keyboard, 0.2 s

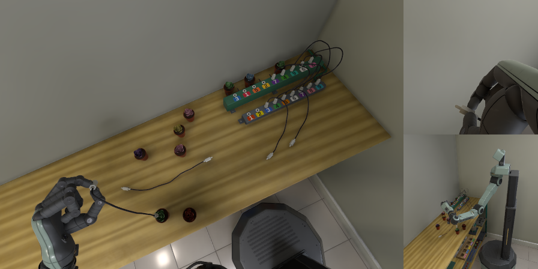R -294 431 61, 68 6 73, -51 -68 53, 0, tips 23 42 129, 25 66 132, 8 54 76, -13 52 68. Base. Camera 840, -10 92 37, 99 11 0

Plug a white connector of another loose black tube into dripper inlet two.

> d40 w25 e5 ring 0 0 -1
